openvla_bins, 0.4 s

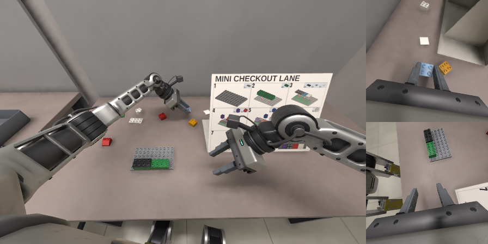R 98 120 372, -59 57 57, -2 -71 70, 48. L 20 -67 626, 69 47 55, 6 72 -69, 31. Base. Camera 456, 0 -70 -72

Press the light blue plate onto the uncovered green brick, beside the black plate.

128 128 128 128 128 128 111 99 163 68 128 129 130 0 128 128 128
